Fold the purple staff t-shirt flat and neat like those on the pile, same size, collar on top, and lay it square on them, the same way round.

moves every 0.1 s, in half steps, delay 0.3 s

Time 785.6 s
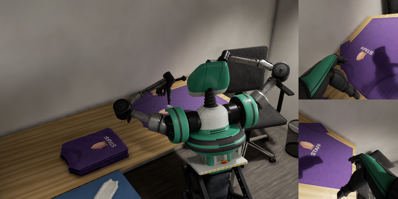C530 R598732708500600499472501596096t515488623i521606624m504606625r487607622l472604602e680692643 L519747674501600500529499404096t515512623i521394624m504394625r487393622l472396602e455725609

hold
L489498493500498500500
L473498481500494500500
L455496471500490500500
L447496466500486500500
L440494462500486500500
L436496459500484500500
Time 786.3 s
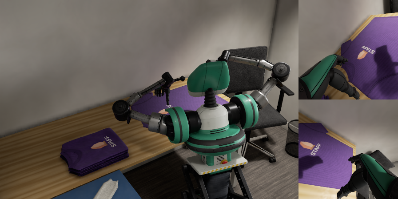C530 R598732708500600499472501596096t515488623i521606624m504606625r487607622l472604602e680692643 L515747672501600500532499405096t515512623i521394624m504394625r487393622l472396602e454725606

L429494456500484500500
L425496452498482501500
L419494451498482501500
L415494448498480501500
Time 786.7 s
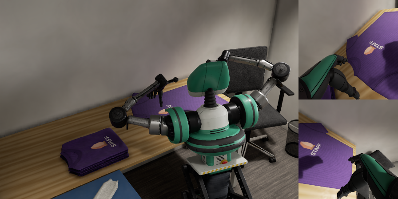C530 R598732708500600499472501596096t515488623i521606624m504606625r487607622l472604602e680692643 L503746664501600500541500409096t515512623i521394624m504394625r487393622l472396602e451728593

L414494446498480501500
L412494443499478503500
L411494444501478502500
L408492443500478500500e524522420
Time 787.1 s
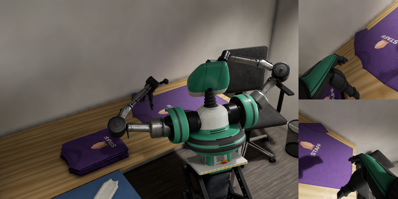C530 R598732708500600499472501596096t515488623i521606624m504606625r487607622l472604602e680692643 L486745654501600500553499415096t515512623i521394624m504394625r487393622l472396602e450731574

L407494442498478501500e528522430
L407494442498478501500
L409494442498478501500
L411494444498478501500
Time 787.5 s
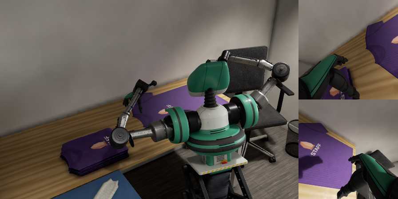C530 R598732708500600499472501596096t515488623i521606624m504606625r487607622l472604602e680692643 L468744643501600500565499424096t515512623i521394624m504394625r487393622l472396602e454734556

L411494444499480503500
L412494446501480502500e524510467
L417494447501480502500e520512474
L421494450498480501500e513508483
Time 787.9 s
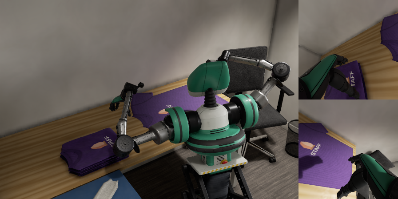C530 R598732708500600499472501596096t515488623i521606624m504606625r487607622l472604602e680692643 L450743632501600500576499435096t515512623i521394624m504394625r487393622l472396602e460737544

L425494452498482501500e513500483
L428496454498482501500e511500484
L432496457501484502500e508502490
L437496461501484502500
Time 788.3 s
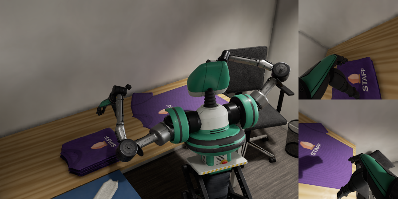C530 R598732708500600499472501596096t515488623i521606624m504606625r487607622l472604602e680692643 L433742622501600500584499445096t515512623i521394624m504394625r487393622l472396602e464739538

L444496466499486503500
L452496470498488501500
L468496477500492500500
L484498489
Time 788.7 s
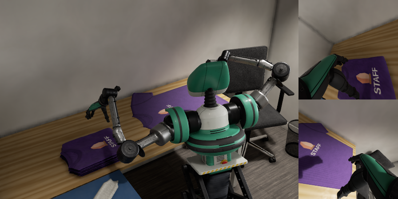C530 R598732708500600499472501596096t515488623i521606624m504606625r487607622l472604602e680692643 L419741613501600501589500455096t515512623i521394624m504394625r487393622l472396602e466739536

hold
hold
hold
B500497502
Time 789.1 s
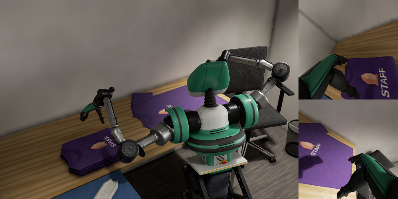C530 R598732708500600499472501596096t515488623i521606624m504606625r487607622l472604602e680692643 L414741610500600500591500459096t515512623i521394624m504394625r487393622l472396602e466739535

B499489508
B497476517
R507500500 B496464526
B496454532
B496448537
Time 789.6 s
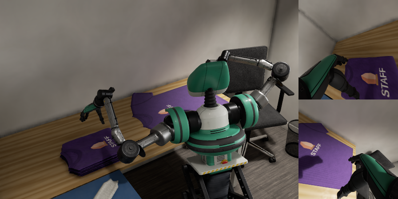C530 R598732708501600499471501596096t515488623i521606624m504606625r487607622l472604602e680692644 L414741609501600500592500460096t515512623i521394624m504394625r487393622l472396602e468739535

B495443541
B495441543
B495442542
B496446539
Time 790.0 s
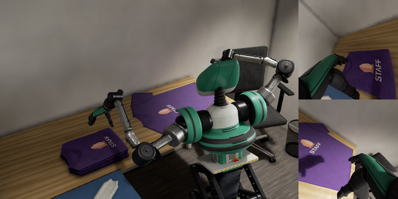C530 R604732713500600500463501593096t515488623i521606624m504606625r487607622l472604602e691692655 L430741598500600500595500468096t515512623i521394624m504394625r487393622l472396602e489739529

B496452534
B497461528
B497472521
B498484512
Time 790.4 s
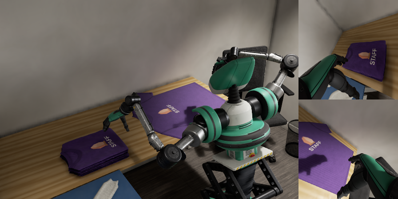C530 R612732720500600499453501588096t515488623i521606624m504606625r487607622l472604602e704692673 L452740586500600500598500479096t515512623i521394624m504394625r487393622l472396602e518739524

hold
hold
hold
hold
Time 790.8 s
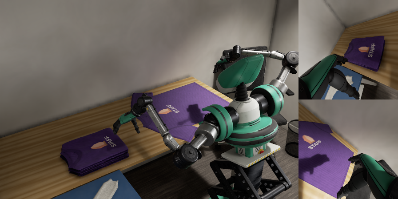C530 R615732724500600499447501585096t515488623i521606624m504606625r487607622l472604602e710692683 L464740580500600500599500485096t515512623i521394624m504394625r487393622l472396602e534739522

hold
R505504504t500502501i500498501m500498500r500498500l500499501 L509498515500504500500t500498501i500502501m500502500r500502500l500501501
R505508509t500507501i500493501m500492500r500492500l500495503 L514502531500508500500t500493501i500507501m500508500r500508500l500505503
R507514512t500511501i500489501m500488500r500488500l500492504 L517506544500512500500t500489501i500511501m500512500r500512500l500508504
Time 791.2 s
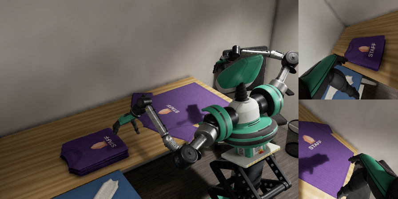C530 R614732724500600499447501585096t515488623i521606624m504606625r487607622l472604602e710692683 L463741580500600500599500485096t515512623i521394624m504394625r487393622l472396602e534739522

R508518514t500512500i500487500m500488500r500488500l501492504 L518510550500514500500t500488500i500513500m500512500r500512500l500508504
R509522515t500504501i500499500m500499500r500495500 L522512557500516500500t500496501i500501500m500501500r500505500
R510526517t500517501i500493501m500496500r500495500l500495502 L526514559500516500500t500483501i500508501m500504500r500505500l501505502
R511532519t500504500i500497500m500496500l500499500 L526518563500518500500t500496500i500503500m500504500l501501500
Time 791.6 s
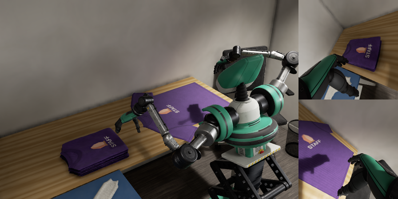C530 R615733725500600499447501585088t515495624i521598626m504599625r488599622l472600605e711693683 L465741585500600500598500481088t515505624i521402626m504401625r488401622l472400605e533738523

R512536521t500511500i500493500m500496500l500497501 L528524567500518500500t500489500i500507500m500504500l500503501
R512540521t500495499i500502499 L530528573502520499500t500505499i500497499
R512542521i500501500m500499500 L530530573502520499500i500499500m500501500l500503501e480500517
R512546521 L532534577500522500500l500501501e476500522
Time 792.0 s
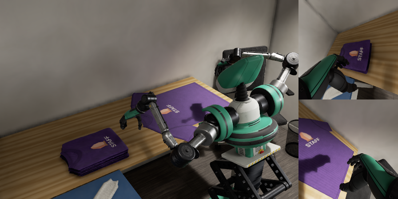C530 R617739729500600499447501585067t515509625i521589626m504592625r488591622l472593608e713696685 L470744597500600500595500470066t515491625i521411626m504408625r488409622l473407608e530738525

R513550522 L532538577500522500500e476500522
R513552522m500499500 L531542579500522500500
R513554522 L532544581502522499500
R513556522 L534546580503522501500l500499500
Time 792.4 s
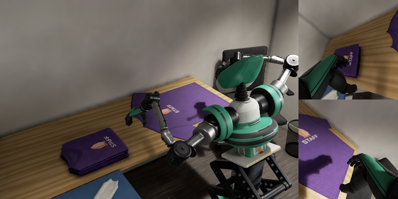C530 R620747733500600499447501585070t515505624i521590626m504590625r488590622l473591608e715700686 L476750611500600500590500457070t515495624i521410626m504410625r488410622l472409608e526737528

R513558522 L534550580501522502500
R513558522501500502500 L534552580500522500500
R513558522 L533554578500522500500
R513558522 L532554577502522499500
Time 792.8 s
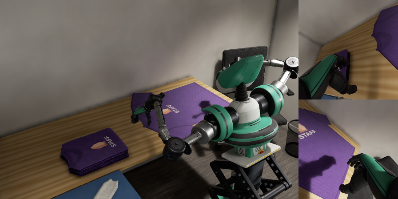C530 R623758738501600499447501585070t515504624i521589626m504589625r488590622l473591608e716705688 L483759628500600500582500443070t515496624i521411626m504410625r488410622l472409608e521736534

R513558522 L531556575502520499500
R512556521 L530556573500520500500
R512556521 L529554569501520502500
R511554519 L529552564501518502500
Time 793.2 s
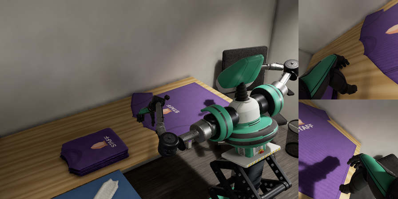C530 R625770742500600500447500585070t515504624i521589626m504589625r488590622l473591608e717710690 L489770643500600500573500431070t515496624i521411626m504410625r488410622l472409609e514735542

R512550516 L527550561503516501500
R509546515 L522548557502516499500
R509544515 L521546550500514500500
R508540514500502500500 L520540544500512500500
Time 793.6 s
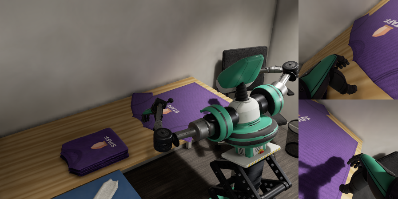C530 R628782746500600500447500585070t515504624i521589626m504589625r488590622l473591608e717714692 L495781658500600499563500422070t515496624i521411626m504410625r488410622l472409609e508736553

R506534510 L516534539501510502500
R503518505 L509520523500508500500
L503508510
R502498499
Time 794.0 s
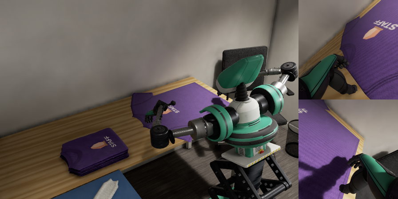C530 R630791749500600500448500585070t515504624i521589626m504589625r488590622l473591608e716715694 L500791668500600500555500416070t515496624i521411626m504410625r488410622l472409609e505738563

hold
R500500500 L501498497
R498502501 L499500498
R500506500 L500504500
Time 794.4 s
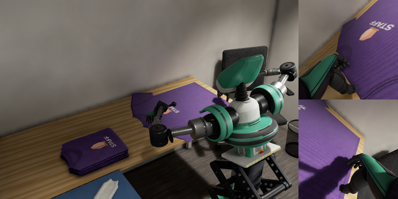C530 R630794750500600500448500585070t515504624i521589626m504589625r488590622l473591608e716716694 L501793672500600500552500415070t515496624i521411626m504410625r488410622l472409609e504739566

R499512498 L500510500
R499518498 L500512500e499496503
R500518500 L498514501
R500520500 L497512502
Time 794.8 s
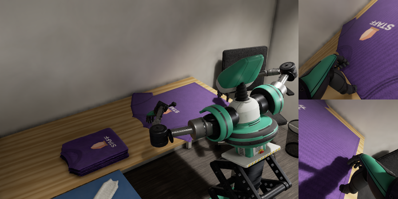C530 R630794750500600500448500585070t515504624i521589626m504589625r488590622l473591608e715716695 L501794671500600500552500415070t515496624i521411626m504410625r488410622l472409609e504739566

R500518500 L498514501
R497516499 L498512501
R500510500 L500508500
hold
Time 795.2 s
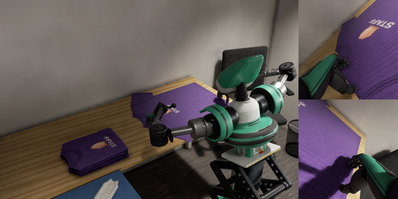C530 R630798750500600500448500585070t515504624i521589626m504589625r488590622l473591608e714716696 L501797672500600500552500415070t515496624i521411626m504410625r488410622l472409609e504739566

hold
hold
hold
R500504500 L500500500
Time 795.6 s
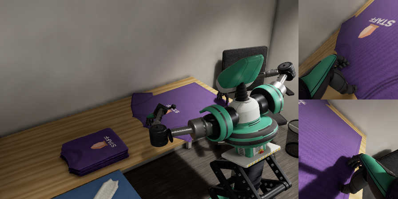C530 R630800750500600500448500585070t515504624i521589626m504589625r488590622l473591608e713717696 L500798672500600500552500415070t515496624i521411626m504410625r488410622l472409609e504740566

L500502500
R502506499i500500499 L500504500
Rm500501500 L500504500
Rt500501500
R500506500
Lm500501500
Li500500499
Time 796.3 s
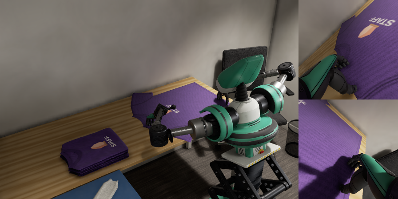C530 R630800750500600500448500585070t515504624i521589625m504589625r488590622l473591608e713717696 L500799672500600500552500415070t515496624i521411626m504410625r488410622l472409609e504740566

Ri500500501
L500502500
Rm500501501 L500504500
L500506500
L500504500500500500500i500500501
hold
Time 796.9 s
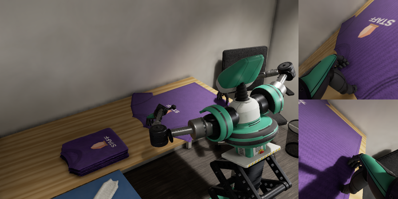C530 R630800750500600500448500585070t515504624i521589626m504589625r488590622l473591608e713716697 L500799672500600500552500415070t515496624i521411625m504410625r488410622l472409609e504740566

hold
hold
Rt501504500i500499499m500497500r500497500l500495501 Lt500497500i500501500m500503500r500503500l500503501
Rt500506500i500497499m500495500r500495500l500492501 Lt500495500i500503500m500505500r500505500l500505501
Ri500496500r500495500 Lr500505500l500504500
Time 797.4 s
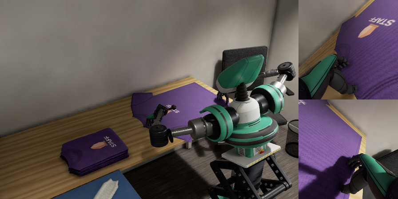C530 R630800750500600500448500585070t515504624i521589626m504589625r488590622l473591608e713717697 L500799672500600500552501415070t515496624i521411626m504410625r488410622l472409609e504740566

Rt500506500i500494500m500495500r500495500l500495500 L500504500t500495500i500504500m500505500r500505500l500502499
Rt500506500i500494500m500495500r500495500l500496500 Lt500495500i500504500m500505500r500505500l500498499
Ri500495500m500495500r500495500l500496500 Lt500495500i500504500m500505500r500505500l499497498
Rt500506500i500495500m500495500r500495500l500496500 Lt500495500i500504500m500505500r500505500l499492498
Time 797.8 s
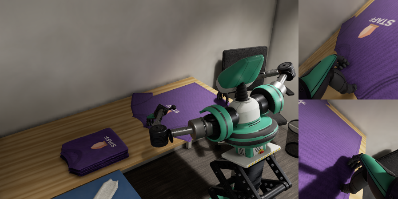C530 R630800750500600500448500585064t515507624i521586625m504586625r488585622l473583609e713717697 L500799672500600500552501415064t515492624i521412626m504413625r488415622l473416611e504740566

Ri500495500m500495500r500495500l500496500 Lt500495500i500504500m500505500r500505500
Rt500505500i500495500r500495500l500496500 Li500504500m500505500r500505500
Rt500505500i500495500m500495500r500495500l500496500 Lt500496500i500505500m500505500r500505500
Rt500505500i500495500r500495500l500496500 Lt500496500i500505500m500505500r500505500
